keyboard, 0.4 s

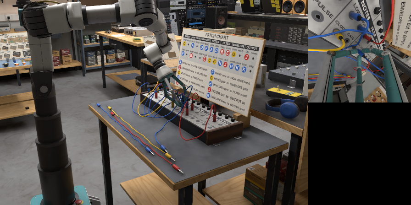R 122 503 1389, 47 78 -41, 59 -62 -51, 14, tips 0 -13 198, 13 6 199, -12 5 199. Base. Camera 607, -1 34 94, 100 2 0

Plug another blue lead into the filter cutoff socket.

> z19 thumb 0 -6 1 index 3 2 0 middle -3 2 0
